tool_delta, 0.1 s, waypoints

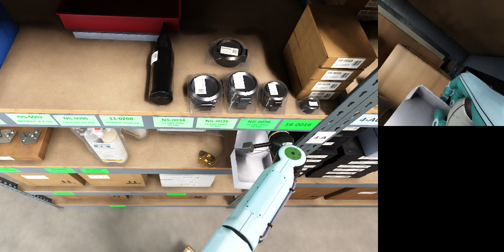R 278 681 429, -2 79 61, 2 -61 79, 0, tips 17 32 107, 20 46 106, 7 45 63, -10 43 56, -22 42 51. Camera 1766, 4 88 47, 100 -5 0

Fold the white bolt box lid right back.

R505515512500500500500t498504495i502490493m500500500r500500500l500500500
